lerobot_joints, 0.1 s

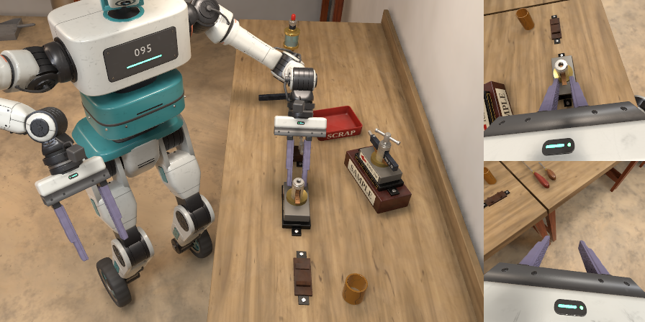R joints -30 118 34 121 -99 55 56, 519 -318 174, 59 0 -81, 0 -100 0, 75. L joints 40 42 -29 108 -119 83 -1, 551 187 68, 44 -38 -81, -65 -76 1, 26. Torso joints 346. Base. Camera 1167 -468 979, -57 44 -69, 61 80 1
{"right_j1.pos": -30.4, "right_j2.pos": 117.5, "right_j3.pos": 34.4, "right_j4.pos": 121.2, "right_j5.pos": -99.0, "right_j6.pos": 55.2, "right_j7.pos": 56.2, "right_grip.pos": 59, "left_j1.pos": 40.4, "left_j2.pos": 41.6, "left_j3.pos": -28.7, "left_j4.pos": 108.2, "left_j5.pos": -119.2, "left_j6.pos": 83.3, "left_j7.pos": -1.0, "left_grip.pos": 20, "t1.pos": 345.5, "forward.pos": 0.0, "left.pos": 0.0, "turn_left.pos": 0.0}

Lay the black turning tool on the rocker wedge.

{"right_j1.pos": -30.3, "right_j2.pos": 117.5, "right_j3.pos": 34.4, "right_j4.pos": 121.2, "right_j5.pos": -99.0, "right_j6.pos": 55.2, "right_j7.pos": 56.2, "right_grip.pos": 59, "left_j1.pos": 41.0, "left_j2.pos": 42.4, "left_j3.pos": -28.2, "left_j4.pos": 109.2, "left_j5.pos": -118.2, "left_j6.pos": 84.5, "left_j7.pos": -0.7, "left_grip.pos": 20, "t1.pos": 345.6, "forward.pos": 0.0, "left.pos": 0.0, "turn_left.pos": 0.0}
